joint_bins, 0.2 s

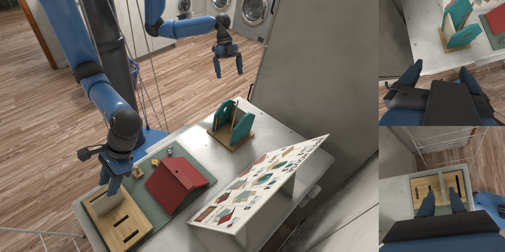R joints 10 16 87 -28 -98 -102, 519 -400 995, -3 -47 -88, -100 6 0, 36. L joints 31 -14 121 34 -84 -55, 431 281 1021, 57 -30 -76, -47 -88 0, 94. Torso joints 833. Base. Camera 903 -462 1605, -47 49 -74, 71 71 2

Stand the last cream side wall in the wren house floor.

130 127 123 129 135 129 98 128 128 128 128 128 128 255 128 128 128 128
